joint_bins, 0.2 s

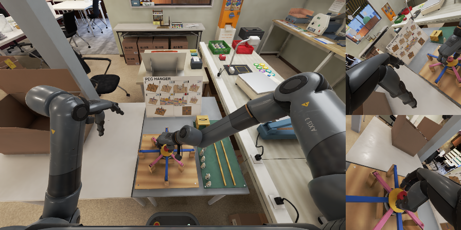R joints 86 39 -127 102 -17 -15 112, 451 40 125, 3 4 -100, 47 88 5, 37, tips 17 20 123, 26 74 124, 6 74 125, -13 40 66. L joints 6 20 3 140 31 -106 2, 459 254 342, -1 1 -100, -94 34 1, 96, tips 17 13 122, 29 -106 123, 6 -107 125, -18 -107 121. Torso joints 749. Base. Head 0 49. Camera 128 0 759, 66 0 -75, 0 -100 0

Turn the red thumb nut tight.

104 130 162 90 98 218 73 99 128 128 128 128 128 128 128 128 128 128 128 128 128 128 128 128 128 128 128 255 128 128 128 128 128 128 128 128 128 128 128 128 128 128 128 128 128 128
